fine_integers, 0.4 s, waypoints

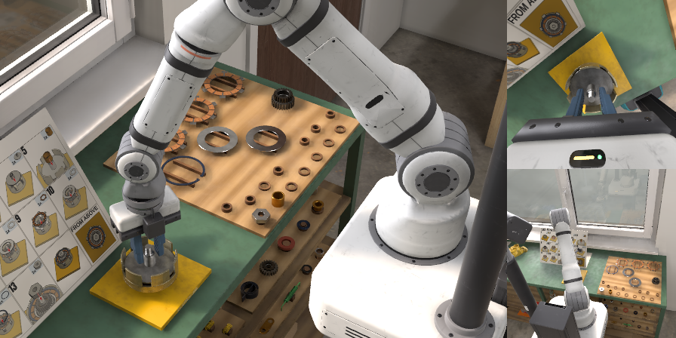R 470 211 87, 0 0 -100, -48 -88 0, 28. Base. Camera -191 1011 1192, 37 -65 -66, -86 -51 2
47047,21107,8705,-30403,7849,44,2847,0,0,0

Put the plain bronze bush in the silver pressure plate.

45541,16578,12845,-30395,7847,28,3747,2,-3,4
